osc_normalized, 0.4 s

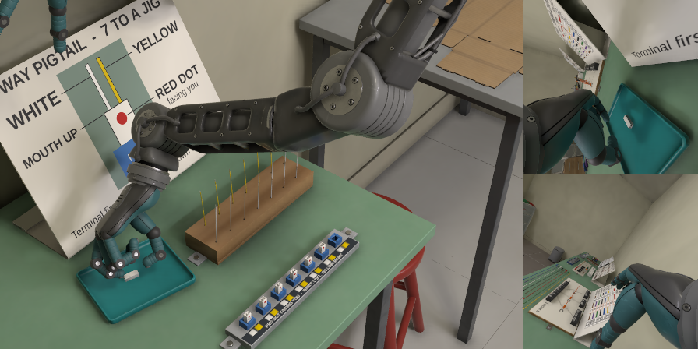R 517 -79 404, 40 7 -91, 90 15 41, 96, tips 15 -12 123, 21 106 124, 4 106 125, -13 107 122. L 464 31 33, 9 56 -82, -99 17 1, 17, tips 17 -24 106, 17 -69 108, 6 -43 74, -10 -40 66. Base. Camera 830 818 941, -47 -61 -64, -79 62 -1

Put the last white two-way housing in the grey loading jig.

[0.000, 0.000, 0.000, 0.000, 0.000, 0.000, -1.00, 0.000, 0.000, 0.000, 0.000, 0.000, 0.000, 0.000, 0.000, 0.000, 0.000, 0.000, 0.000, 0.001, -0.101, -0.106, 0.101, -0.025, 0.053, 0.65, 0.000, 0.000, 0.000, 0.000, 0.000, 0.000, 0.000, 0.000, 0.000, 0.000, 0.000, 0.000, 0.000, 0.000, 0.000]
